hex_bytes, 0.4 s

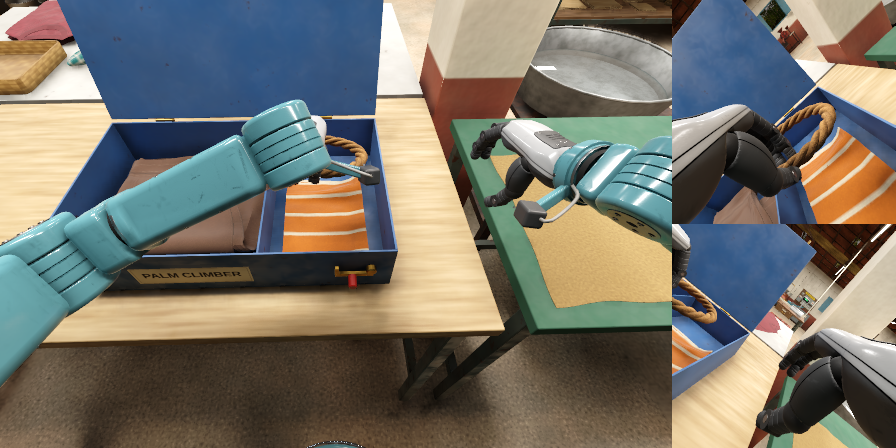R 220 336 352, -13 92 36, -8 -37 93, 60, tips 15 9 124, 21 84 125, 4 84 125. L -35 370 399, -1 97 23, 2 23 -97, 10, tips 16 -34 123, 22 -58 125, 4 -58 125. Base. Head 0 52. Camera 548, 0 79 61, 100 0 0

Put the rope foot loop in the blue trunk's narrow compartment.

8008008008008008005F1800800800800800800800800800866852A2D800800800FE9800800800800800800800800800800800800800800
